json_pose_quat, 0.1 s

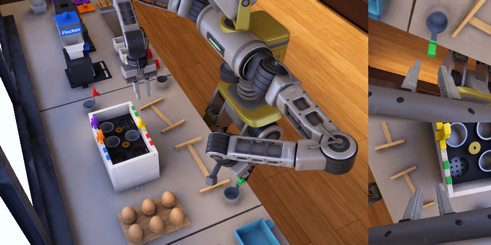R 347 -78 188, 0 15 -99, 100 0 0, 25. L 179 326 142, -49 -10 -87, 20 -98 0, 33. Base. Camera 629 900 1070, -29 -64 -71, -91 41 0
{"right": {"position": [0.347, -0.078, 0.188], "rotation": [0.053, -0.705, -0.705, -0.052], "gripper": 0.025}, "left": {"position": [0.179, 0.326, 0.142], "rotation": [0.026, 0.962, 0.095, -0.256], "gripper": 0.033}, "base": [0.000, 0.000, 0.000]}

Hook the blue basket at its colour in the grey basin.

{"right": {"position": [0.323, -0.123, 0.179], "rotation": [0.075, -0.703, -0.703, -0.077]}}
